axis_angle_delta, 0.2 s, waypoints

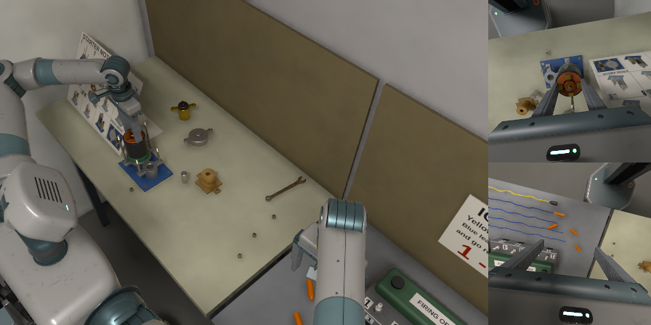R 423 -428 317, 0 0 -100, 0 100 0, 128. L 487 384 166, 1 0 -100, 7 100 0, 56. Base. Camera 12 -585 1202, 47 45 -76, 69 -72 1

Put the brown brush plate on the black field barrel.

right position: 0.0 0.0 0.0
left position: 0.0 -0.1 -0.2; rotation: 0.10 0.97 -0.22 0.5; gripper: 7.5
base: 0.0 0.0 0.0
